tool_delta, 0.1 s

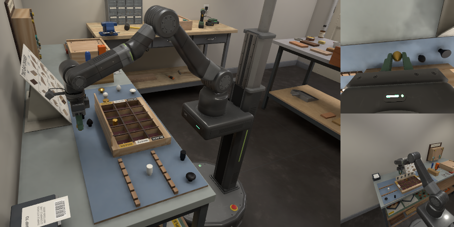R -328 573 822, 0 100 0, -42 0 91, 27. Base. Camera 660, 3 52 85, 100 -6 0

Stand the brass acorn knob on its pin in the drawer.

R495506453500500500473 B500500500
